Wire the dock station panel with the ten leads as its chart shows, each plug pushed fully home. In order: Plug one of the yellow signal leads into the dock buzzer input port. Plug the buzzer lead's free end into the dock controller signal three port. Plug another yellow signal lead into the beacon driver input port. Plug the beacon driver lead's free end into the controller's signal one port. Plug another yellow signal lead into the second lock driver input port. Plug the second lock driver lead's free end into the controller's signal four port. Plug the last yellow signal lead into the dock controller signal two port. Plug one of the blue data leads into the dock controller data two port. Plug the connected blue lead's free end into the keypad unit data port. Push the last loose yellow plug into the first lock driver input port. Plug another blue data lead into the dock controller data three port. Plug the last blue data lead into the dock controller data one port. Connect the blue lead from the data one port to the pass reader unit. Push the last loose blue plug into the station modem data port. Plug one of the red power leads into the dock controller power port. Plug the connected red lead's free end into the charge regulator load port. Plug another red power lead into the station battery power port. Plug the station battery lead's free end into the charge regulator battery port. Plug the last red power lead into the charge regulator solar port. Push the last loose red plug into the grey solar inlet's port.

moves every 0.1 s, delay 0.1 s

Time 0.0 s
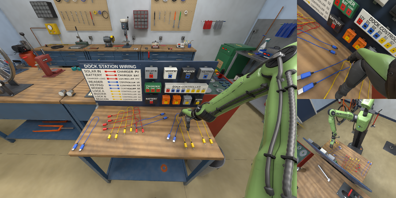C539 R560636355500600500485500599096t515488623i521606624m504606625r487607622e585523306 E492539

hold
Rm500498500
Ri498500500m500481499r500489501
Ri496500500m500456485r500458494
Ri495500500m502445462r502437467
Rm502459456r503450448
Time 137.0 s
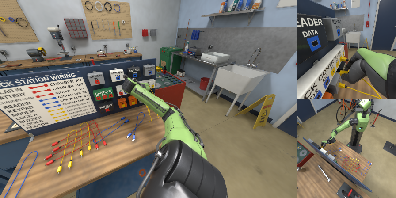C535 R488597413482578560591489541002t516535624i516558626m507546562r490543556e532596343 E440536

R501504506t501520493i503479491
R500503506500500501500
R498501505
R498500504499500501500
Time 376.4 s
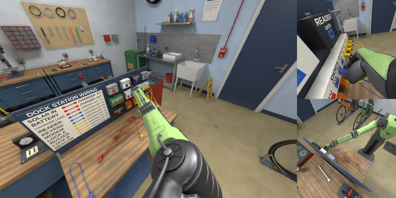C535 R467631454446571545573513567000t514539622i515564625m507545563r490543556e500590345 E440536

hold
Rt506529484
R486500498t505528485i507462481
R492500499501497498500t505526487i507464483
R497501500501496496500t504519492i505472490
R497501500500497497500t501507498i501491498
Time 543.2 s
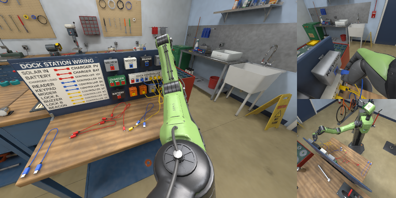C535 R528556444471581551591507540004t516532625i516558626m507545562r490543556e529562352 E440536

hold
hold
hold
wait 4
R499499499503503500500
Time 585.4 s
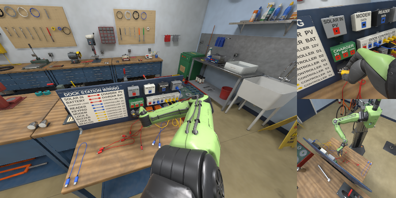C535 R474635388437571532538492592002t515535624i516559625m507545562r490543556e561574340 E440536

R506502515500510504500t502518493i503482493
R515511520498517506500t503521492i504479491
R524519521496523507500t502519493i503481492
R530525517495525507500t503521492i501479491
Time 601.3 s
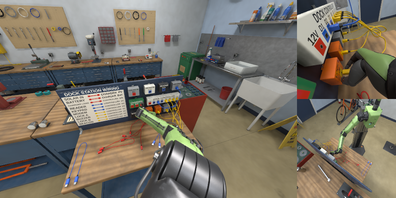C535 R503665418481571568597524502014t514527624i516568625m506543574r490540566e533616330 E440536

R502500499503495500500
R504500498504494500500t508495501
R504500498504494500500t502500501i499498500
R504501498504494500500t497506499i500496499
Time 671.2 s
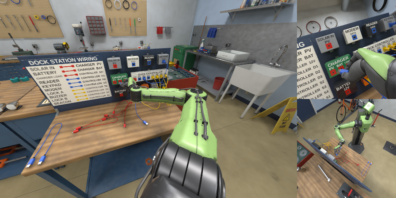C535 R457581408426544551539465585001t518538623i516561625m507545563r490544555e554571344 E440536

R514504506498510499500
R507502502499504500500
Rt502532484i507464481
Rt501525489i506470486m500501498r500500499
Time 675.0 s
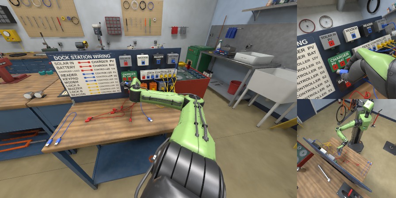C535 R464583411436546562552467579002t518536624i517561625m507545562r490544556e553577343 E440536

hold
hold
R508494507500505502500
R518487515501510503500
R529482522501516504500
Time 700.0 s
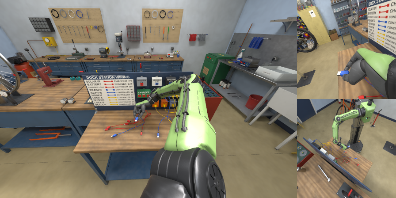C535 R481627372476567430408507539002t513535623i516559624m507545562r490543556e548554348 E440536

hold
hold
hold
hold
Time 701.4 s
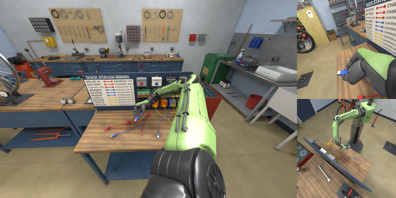C535 R480628374472568432410507544003t514535623i516559624m507545562r490543556e548554348 E440536

R495510535506523499500
R496510537505526499500
R497509537505526499500
R498509535505526500500
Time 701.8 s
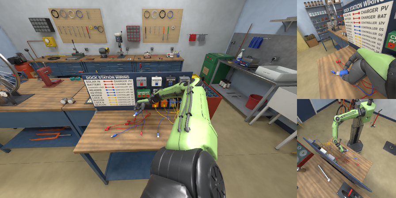C535 R477632390453573450430504572002t514535623i521559624m507545562r490543556e551557346 E440536

R500508533505526501500t507524490i500477489
R502507531505526501500
R503506529504527501500
R504505526504527502500
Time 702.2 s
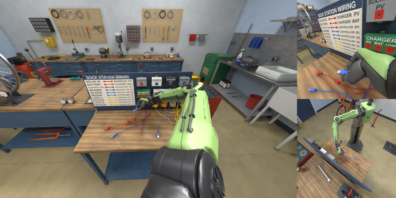C535 R477635405438575477463498593003t518534624i516559624m507545562r490543556e554562345 E440536

R505504521504526502500i504478490
R506502517504525502500
R508501514504525503500
R511499512505525503500
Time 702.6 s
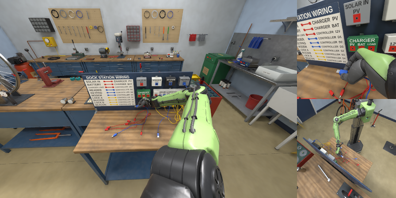C535 R480636415432573507501492600003t519534624i519559624m507545562r490543556e556566343 E440536

R514496511505526503500t501525490i501477489
R517492510505525504500
R519490510506525504500
R523489509506525503500
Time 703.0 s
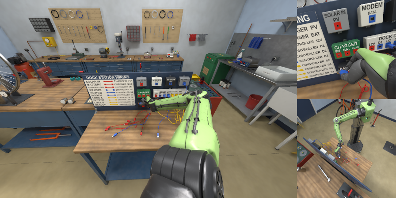C535 R486634421437568537539486591003t518534624i516559624m507545562r490543556e558570342 E440536

R526488509506525503500
R527486509506526504500
R528487508505526504500
R530487506505526503500
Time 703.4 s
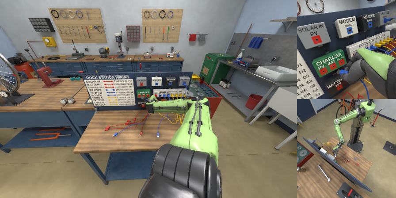C535 R498628426453560565571483568003t519534624i516559624m507545562r490543556e559578340 E440536

R532487504504525503500
R532490502503525503500t500525490
R532493500501526503500
R530496498499526503500
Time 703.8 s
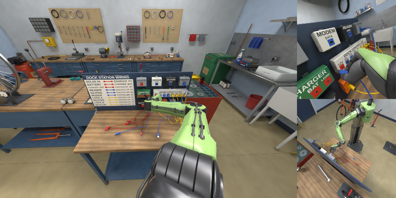C535 R513624429479555580592484535003t518534624i516559624m507545562r490543556e557585338 E440536

R527499497497526504500
R522504500494524506500
R517508504492521507500
R510509509493513507500
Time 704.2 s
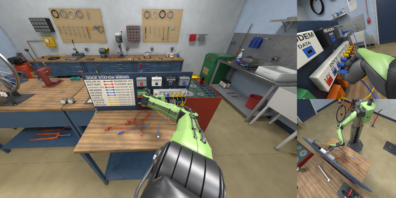C535 R524625429505561579600493499003t518534624i516559624m507545562r490543556e549594339 E440536

R504508513496505505500
R502504510498501503500
hold
Rt500525490
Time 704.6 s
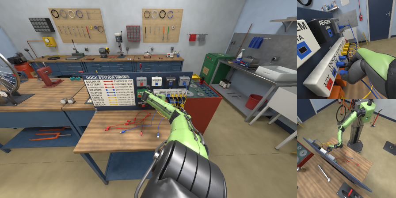C535 R526628433507566575600499491003t518534624i516559624m507545562r490543556e541597340 E440536

hold
hold
hold
hold
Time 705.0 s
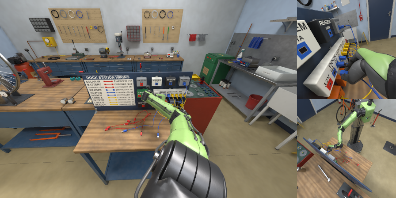C535 R526628433507566575600499492003t517534624i516559624m507545562r490543556e541597340 E440536

hold
hold
hold
hold
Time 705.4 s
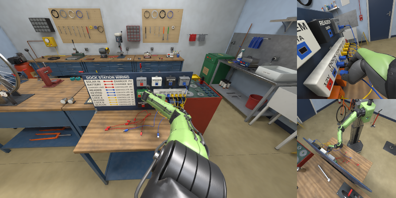C535 R526628433507566575600499492003t516534624i516559624m507545562r490543556e541597340 E440536

hold
hold
hold
hold
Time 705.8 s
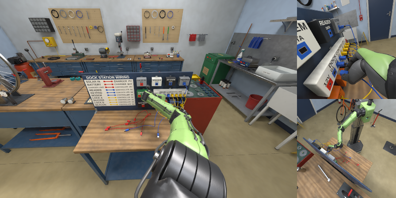C535 R526628433507566575600499492003t516534624i516559624m507545562r490543556e541597340 E440536

Rt500525489
hold
hold
hold
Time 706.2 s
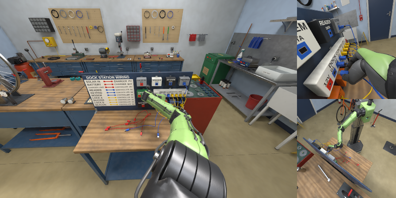C535 R526628433507566575600499492003t514534624i516559624m507545562r490543556e541597340 E440536

hold
hold
Rt505524490
hold
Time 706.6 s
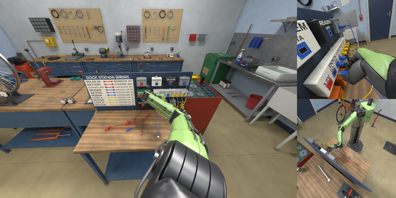C535 R526628433507566575600499492003t513534623i516559624m507545562r490543556e541597340 E440536

hold
hold
hold
hold
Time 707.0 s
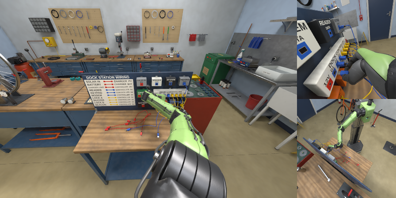C535 R526628433507566575600499492003t514534624i516559624m507545562r490543556e541597340 E440536

hold
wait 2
R500500501502498500500
R501500503504496500500
R502499504503497500500t505525490i504478490
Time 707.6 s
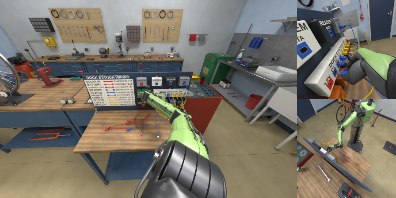C535 R526628433505564576600499494003t514534624i516559624m507545562r490543556e542597340 E440536

R501499504
R500499504499499500500
R499500504
R500500504500499500500
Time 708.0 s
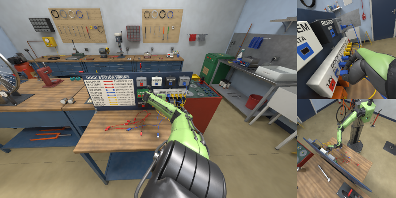C535 R527628435503564577600499496002t514535623i520559624m507545562r490543556e542597340 E440536

R500499503500499500500t507524490i501477489
R500500503
hold
Rt509525490
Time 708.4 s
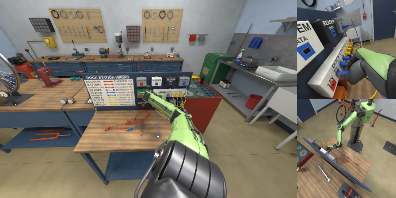C535 R527628436503564577600499497003t513535623i516559624m507545562r490543556e542597341 E440536

Ri505478490
hold
hold
hold
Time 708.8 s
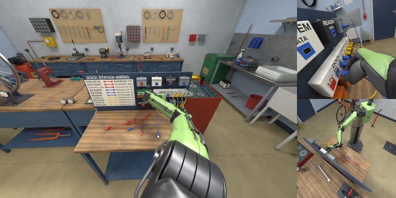C535 R527628436503564577600499497003t514535624i516559624m507545562r490543556e542597341 E440536

hold
R501501500
R500501498501501500500
R501501495501502500500
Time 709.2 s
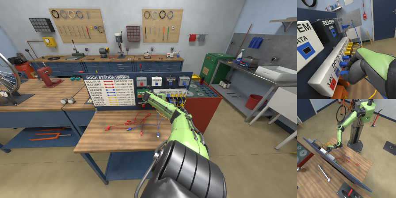C535 R526628436503564577600499497003t516534624i516559624m507545562r490543556e542597340 E440536

R501501493501502500500
R500500492501501500500t501524489
R499499493501501500500
R499499496
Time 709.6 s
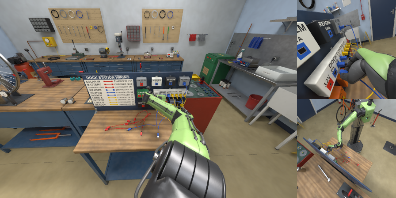C535 R527628433505562578600499494002t520535624i516559624m507545562r490543556e544597339 E440536

hold
R501500500500500500500t499524490
hold
R500500499
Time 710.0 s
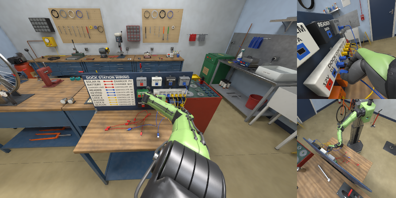C535 R527628432505562578600499494002t520535623i516559624m507545562r490543556e544597339 E440536

hold
hold
Rt498524490i504477490
hold
hold
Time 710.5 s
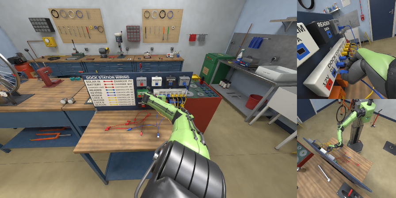C535 R527628432505562578600499494003t519535623i517559624m507545562r490543556e544597339 E440536

hold
Rt505523491i500476489
hold
Rt508522491i500476488
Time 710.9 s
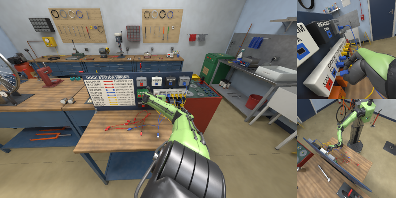C535 R527628432505562578600499494001t512536623i520559625m507545562r490543556e544597339 E440536

hold
Rt508523490
hold
hold
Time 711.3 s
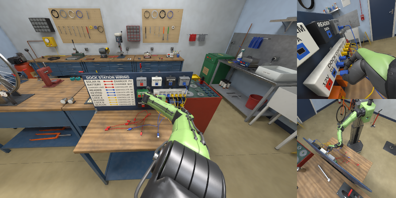C535 R527628432505562578600499494002t514535623i519559624m507545562r490543556e544597339 E440536

hold
R502500503
R503500505t506524490i501477489
R502500506499499500500
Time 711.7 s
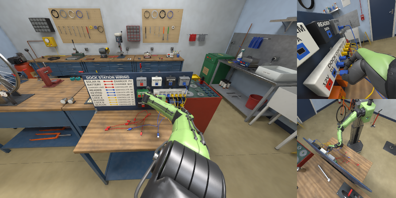C535 R527628433505562578600499494003t516535623i519559624m507545562r490543556e544597339 E440536

R501499505
R500499504499499500500
R500499504
R500500503500499500500
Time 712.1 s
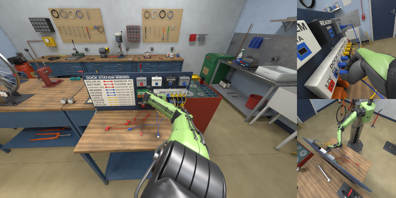C535 R528628435504563578600499495003t519534624i516559624m507545562r490543556e543597340 E440536

R500500504500499500500
hold
hold
hold
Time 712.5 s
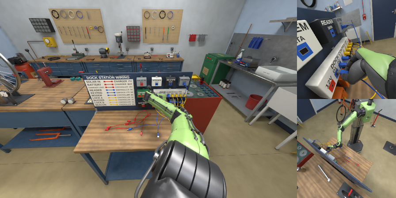C535 R527628436503563577600499496003t519534624i516559624m507545562r490543556e542597341 E440536

R500500501
R500500499501501500500
R500501496t501524490i504478490
R500501493502502500500
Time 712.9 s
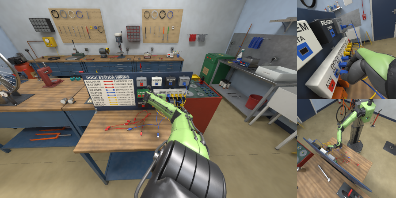C535 R527628435504563578600499496003t519534624i516559624m507545562r490543556e543597340 E440536

R500500492
R500499493501501499500
hold
hold
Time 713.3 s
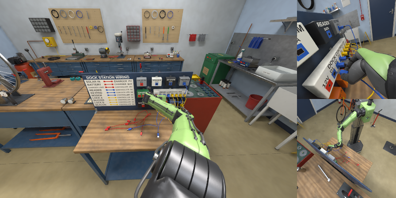C535 R528628433506561579600499494003t519534624i516559624m507545562r490543556e544597339 E440536

Rt499524490
hold
hold
hold
